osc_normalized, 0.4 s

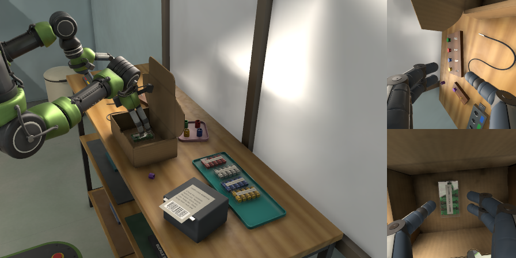R 479 21 54, 29 -5 -96, -1 -100 5, 51, tips 0 -35 145, 12 34 147, -12 33 146. L 454 222 161, 81 0 -59, -59 0 -81, 44, tips 0 32 145, 12 -30 146, -12 -30 146. Base. Camera 117 -989 682, 42 75 -51, 88 -47 3

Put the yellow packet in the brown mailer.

[-0.036, -0.486, 0.240, 0.014, -0.123, -0.053, 0.18, 0.000, 0.000, 0.000, 0.000, 0.000, 0.000, 0.000, 0.000, 0.000, -0.002, 0.000, 0.001, 0.000, 0.000, 0.000, 0.29, 0.000, 0.000, 0.000, 0.000, 0.000, 0.000, 0.000, 0.000, 0.000, 0.000, 0.000, 0.000]
